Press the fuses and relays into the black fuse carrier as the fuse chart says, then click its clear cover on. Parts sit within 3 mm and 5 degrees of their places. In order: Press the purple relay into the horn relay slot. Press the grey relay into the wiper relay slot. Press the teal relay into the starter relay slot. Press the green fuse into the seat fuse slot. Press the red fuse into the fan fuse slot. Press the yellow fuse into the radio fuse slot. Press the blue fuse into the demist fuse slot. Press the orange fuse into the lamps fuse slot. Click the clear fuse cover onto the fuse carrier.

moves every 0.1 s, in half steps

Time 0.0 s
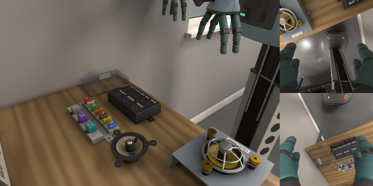C531 R538536466500600500524500403112t519434631i519566631m481566631r481434631e555493540 L558541388500600500477500597112t519566631i519434631m481434631r481566631e606497330

R502500501 L502500501
B502502500
B508509500
B516518500
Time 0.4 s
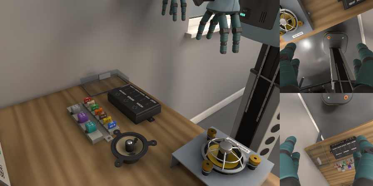C531 R537536465500600500524500403112t519434631i519566631m481566631r481434631e554493539 L557540387500600499477501597112t519566631i519434631m481434631r481566631e605497328

B525528500
R497500486 B532535499
B538542499
B542546499
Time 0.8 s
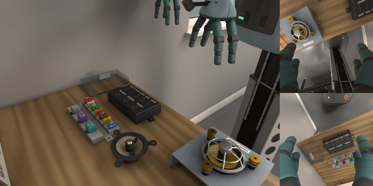C531 R527536446501600500524500403112t519434631i519566631m481566631r481434631e545493522 L546541367500600500477500597112t519566631i519434631m481434631r481566631e596497312

B544549500
B545550500
B544549500
L504498499 B542546499
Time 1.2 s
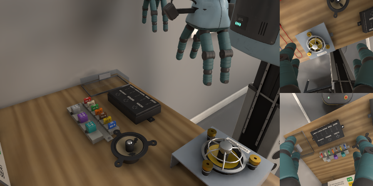C531 R513536421501600500523500403112t519434631i519566631m481566631r481434631e532493498 L533541343500600500477500597112t519566631i519434631m481434631r481566631e583497288

B538542499
B533536499
B526529500
B518520500
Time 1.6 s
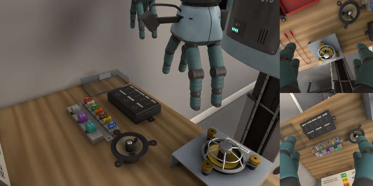C531 R504536404501600501523500403112t519434631i519566631m481566631r481434631e522493480 L523541326500600500477500597112t519566631i519434631m481434631r481566631e572497269

B509511500
hold
hold
hold
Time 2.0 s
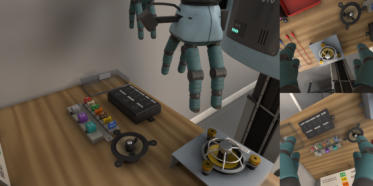C531 R504536403500600500523500403112t519434631i519566631m481566631r481434631e521493477 L523541325500600499477500597112t519566631i519434631m481434631r481566631e571497266

hold
hold
hold
hold
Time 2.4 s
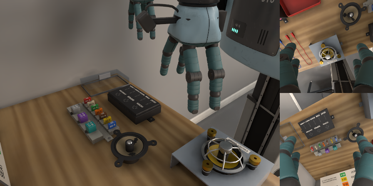C531 R503536403501600500523500403112t519434631i519566631m481566631r481434631e520493476 L522541324500600500477500597112t519566631i519434631m481434631r481566631e571497266

hold
R505498503
hold
hold
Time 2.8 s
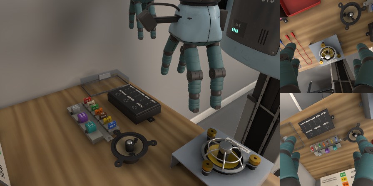C531 R504536403501600500523500403112t519434631i519566631m481566631r481434631e521493476 L523541325500600500477500597112t519566631i519434631m481434631r481566631e571497266

hold
R491506498500514500500t500512500i500488500m500488500r500512500
R478512495500530500500
R461524491500554500500t500511500i500489500m500489500r500511500
